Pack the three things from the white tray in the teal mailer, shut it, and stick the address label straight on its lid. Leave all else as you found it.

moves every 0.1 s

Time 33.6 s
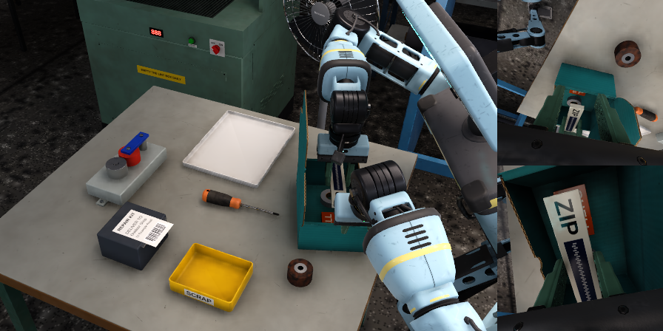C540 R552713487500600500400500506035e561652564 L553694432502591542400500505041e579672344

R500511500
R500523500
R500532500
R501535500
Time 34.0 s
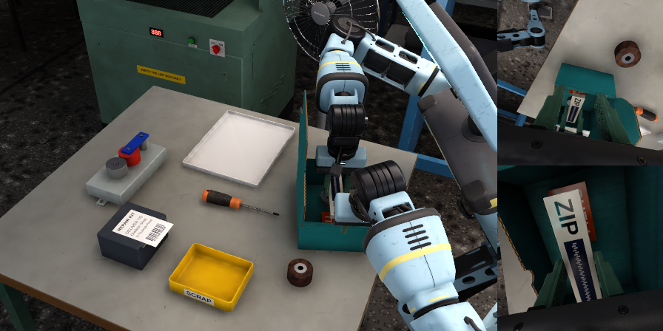C540 R552723487500600500400500506035e559657564 L553694432502591542400500505041e579672343

R501530500e495513498
R500522500e497508500
R500515500
R500512500500500500515
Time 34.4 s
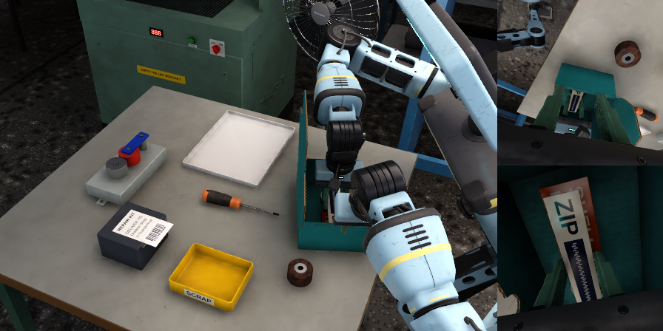C540 R552732487500600500400500506036e557661563 L553694432502591542400500505041e579672343

R500507500
hold
hold
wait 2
R500486500 L487498495
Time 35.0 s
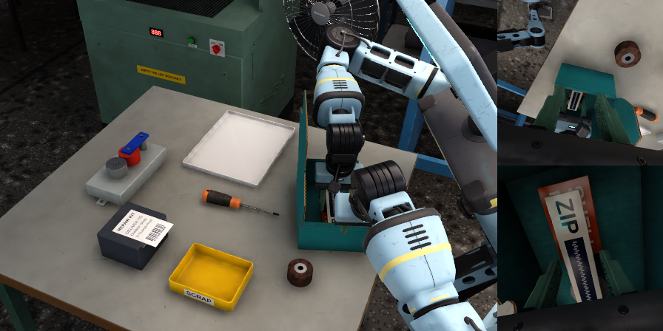C540 R552734487500600500400500506050e557663563 L553694432502591542400500505041e579672343

R500470501500500500490 L471496490502500500500
R502457502 L457493485505499500500e498503501
R504450505499500500500 L448492482507498500500e497503502
R508445510498500500500e518474515 L444491480508497501500e493503506
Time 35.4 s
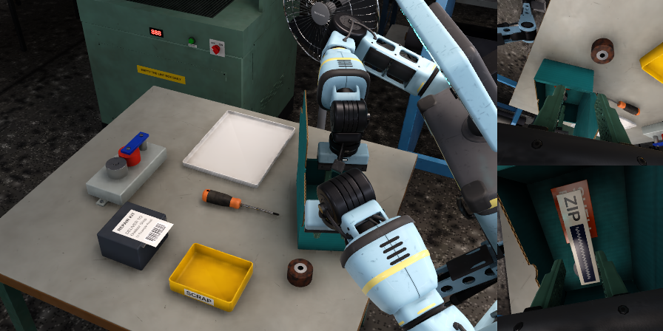C540 R553716488500600500400500505040e560655566 L536692425502588548400500504041e578674345

R511443514497500500500e521475519 L443491481509497500500e490504509
R511443515496499500500e519484520 L443490481511497500500e487503513
R509445516496499500500e515494519 L443491481510496500500e484502517
R504447516495499500500 L446491482508496501500e481498522
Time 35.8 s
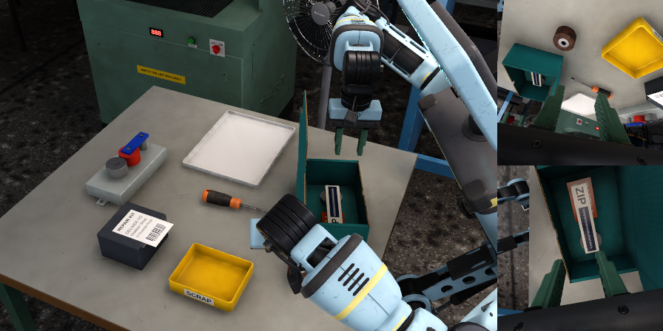C540 R558691495499600494400500505040e569647575 L511687417500579561400501499041e572675351

R501448515495499499500 L450491483507497501500e480495526
R496448515495499499500 L458492486505498501500e480490528
R489446515494499500500 L467494489
R478448515493498500500 L480497493
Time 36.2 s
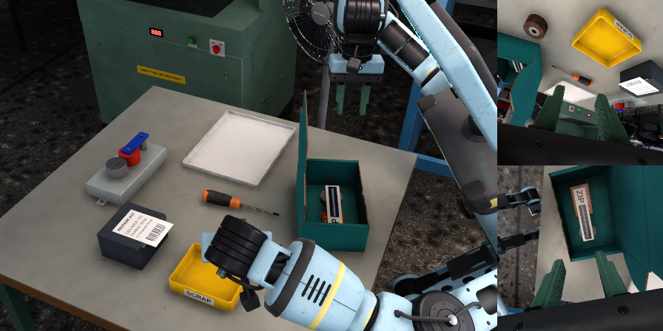C540 R556668501500599485400501503040e575643579 L493684410498574567400500497041e564671362

R467454513493498500500 L492499497
R456464509493499500500
R447475505493499501500e489497483
R441489503493499501500e487499481 L499500500501500500500
